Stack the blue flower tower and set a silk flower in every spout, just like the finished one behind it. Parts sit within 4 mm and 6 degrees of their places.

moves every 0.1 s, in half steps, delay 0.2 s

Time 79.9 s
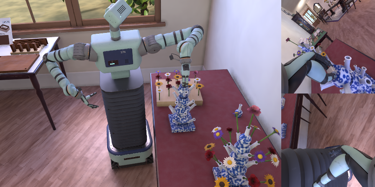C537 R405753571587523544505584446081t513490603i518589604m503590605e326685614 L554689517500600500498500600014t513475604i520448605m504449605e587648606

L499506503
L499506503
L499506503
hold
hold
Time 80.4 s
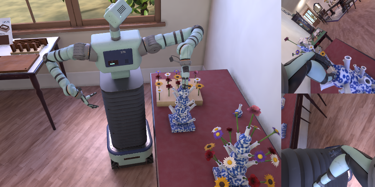C537 R405753571587523544505584446081t513490603i518589604m503590605e326685614 L554691517500600500498500600014t513475604i520448605m504449605e587648606

L501502502t502478492i498511496m500511495
Lt501491498i499504499m500505498
Lt500501500i500499500m500499500
L499502503t500501500
Lt500502500i500498500m500498500
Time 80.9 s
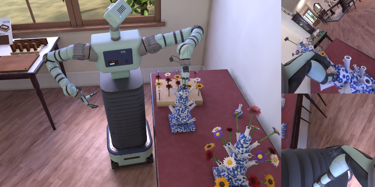C537 R405753571587523544505584446081t513490603i518589604m503590605e326685614 L554691517500600500498500600016t513476604i520448605m504448605e587648606

Lt500502500i500498500m500498500
Lt500504500i500495500m500495500
Lt500508500i500492500m500492500
Lt500508500m501493500
Lt500507500m501495500
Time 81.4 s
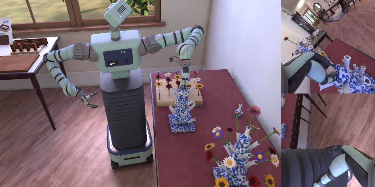C537 R405753571587523544505584446081t513490603i518589604m503590605e326685614 L554692517500600500498500600025t513480604i520442605m504443605e587648606

Lt500503500
Lt500499500
L498494501m500498500
L498482501
L501468502m500499500
